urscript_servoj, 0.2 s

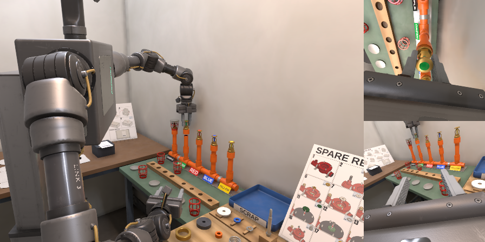R joints 9 36 -68 104 -1 18 -159, 333 -3 185, 31 95 0, 95 -31 0, 66. L joints 101 64 -127 70 -65 13 -157, 475 635 261, 1 0 -100, 96 27 1, 28. Torso joints 902. Base. Camera 268 -837 668, 12 96 -25, 99 -12 1
servoj([0.1642, 0.6238, -1.1844, 1.8066, -0.0212, 0.3103, -2.7687]) # right
rq_move(101) # right
servoj([1.7639, 1.1249, -2.2248, 1.2288, -1.1362, 0.2291, -2.7445]) # left
rq_move(189) # left
set_torso([0.902])
set_base([0.000, 0.000, 0.0000])

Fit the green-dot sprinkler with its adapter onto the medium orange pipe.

servoj([1.7212, 1.1175, -2.2220, 1.2127, -1.0987, 0.2309, -2.7423]) # left
rq_move(254) # left
set_base([0.000, 0.000, 0.0003])
